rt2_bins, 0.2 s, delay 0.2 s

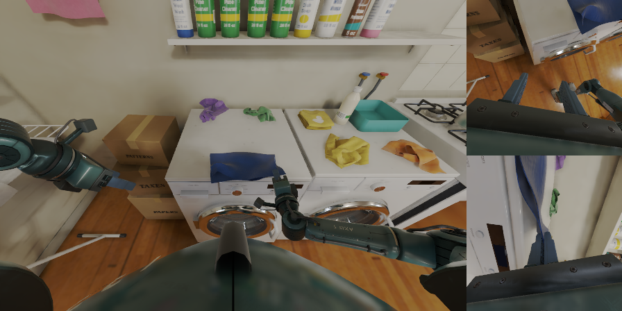R 480 -162 891, 98 1 -17, 17 28 95, 3. L 355 295 1022, 35 -22 -91, -51 -86 1, 60. Base. Head 0 45. Camera 111 0 1357, 71 0 -71, 0 -100 0

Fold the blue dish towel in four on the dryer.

0 128 135 138 104 128 133 254 128 128 128 128 128 128 117 128 128 128 128 128
